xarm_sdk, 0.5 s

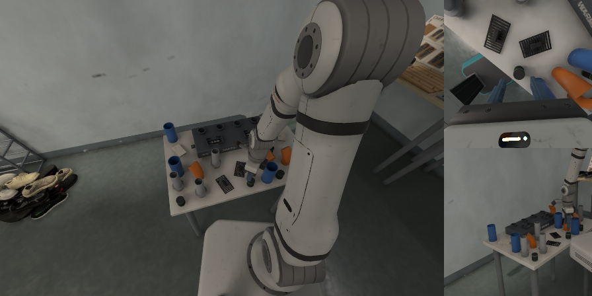R 376 49 106, 0 1 -100, 92 -39 0, 52. Base. Camera -1 155 753, 62 4 -79, 6 -100 0
arm.set_servo_cartesian([376.0, 49.5, 106.5, -179.8, -0.3, 67.0])
arm.set_gripper_position(404)
base.move(0.0, 0.0, 0.0)

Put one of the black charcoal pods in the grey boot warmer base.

arm.set_servo_cartesian([373.3, 39.8, 80.4, -180.0, -0.3, 75.4])
base.move(0.1, 0.0, 0.0)
